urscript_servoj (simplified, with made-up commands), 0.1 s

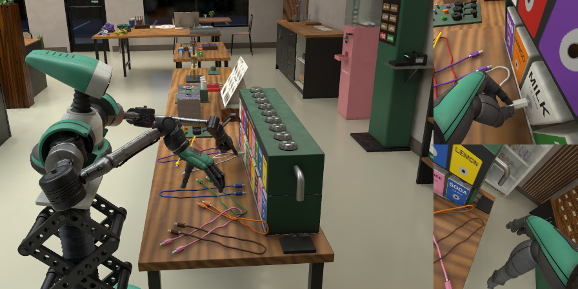R joints 108 84 -80 123 -107 81 -131, 472 -328 263, 1 0 -100, 99 -17 1, 96, tips 15 -12 123, 21 106 124, 4 106 125, -13 107 122, -28 104 102. L joints 65 53 -59 78 34 -78 135, 649 436 57, 55 -12 -82, 11 -97 21, 0, tips 15 -34 124, 17 -52 125, 6 -44 67, -10 -40 59, -21 -40 54. Torso joints 229. Base. Camera 453 -1578 875, 5 93 -36, 100 -6 -2
right: servoj([1.8895, 1.4655, -1.4025, 2.1486, -1.8597, 1.4147, -2.2889])
right: rq_move(0)
right: set_thumb([0.015, -0.012, 0.123])
right: set_index([0.021, 0.106, 0.124])
right: set_middle([0.004, 0.106, 0.125])
right: set_ring([-0.013, 0.107, 0.122])
right: set_little([-0.028, 0.104, 0.102])
left: servoj([1.1299, 0.9251, -1.0383, 1.3567, 0.5856, -1.3595, 2.3521])
left: rq_move(255)
left: set_thumb([0.015, -0.034, 0.124])
left: set_index([0.017, -0.052, 0.125])
left: set_middle([0.006, -0.044, 0.067])
left: set_ring([-0.010, -0.040, 0.059])
left: set_little([-0.021, -0.040, 0.054])
set_torso([0.229])
set_base([0.000, 0.000, 0.0000])

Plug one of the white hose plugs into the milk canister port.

right: servoj([1.8889, 1.4636, -1.4031, 2.1465, -1.8602, 1.4144, -2.2891])
left: servoj([1.1355, 0.9120, -1.0392, 1.3374, 0.5827, -1.3562, 2.3461])
left: set_thumb([0.018, -0.059, 0.114])
left: set_index([0.022, -0.027, 0.113])
left: set_middle([0.006, -0.044, 0.064])
left: set_ring([-0.010, -0.041, 0.057])
left: set_little([-0.021, -0.040, 0.052])
set_base([0.000, 0.000, -0.0001])
